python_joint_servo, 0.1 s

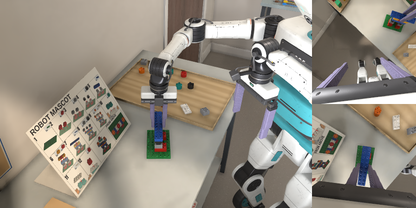R joints 87 33 -89 74 -93 88 155, 561 -214 116, 1 0 -100, -91 41 -1, 31. L joints 109 25 -85 108 111 -97 85, 366 61 277, 0 0 -100, 0 -100 0, 128. Torso joints 353. Base. Camera 977 673 1001, -32 -71 -63, -91 42 0
right.servo_j([1.510, 0.578, -1.549, 1.285, -1.621, 1.539, 2.703])
right.gripper.move(0.031)
left.servo_j([1.903, 0.439, -1.486, 1.885, 1.930, -1.686, 1.482])
left.gripper.move(0.128)
torso.move(0.353)
base.move(0.000, 0.000, 0.000)

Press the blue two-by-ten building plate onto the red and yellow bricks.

right.servo_j([1.476, 0.567, -1.563, 1.258, -1.632, 1.507, 2.689])
right.gripper.move(0.021)
left.servo_j([1.902, 0.433, -1.488, 1.868, 1.930, -1.691, 1.471])
torso.move(0.351)
